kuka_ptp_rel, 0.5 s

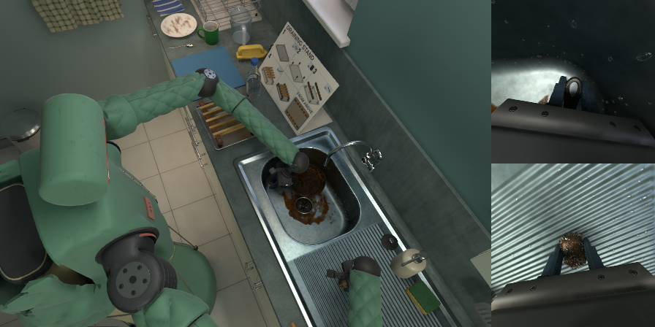R joints 97 73 -123 113 81 -65 62, 634 -484 897, 0 0 -100, 36 93 0, 39. L joints 68 23 -100 87 88 -92 40, 661 34 753, -42 21 -88, 44 90 0, 27. Torso joints 771. Base. Camera 215 -485 2140, 25 42 -87, 86 -50 0

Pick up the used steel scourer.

R: PTP_REL {A1 -0.01, A2 0.06, A3 0.04, A4 -0.07, A5 0.10, A6 -0.02, A7 -0.16}
R: GRIP(19.3)
L: GRIP(0.0)
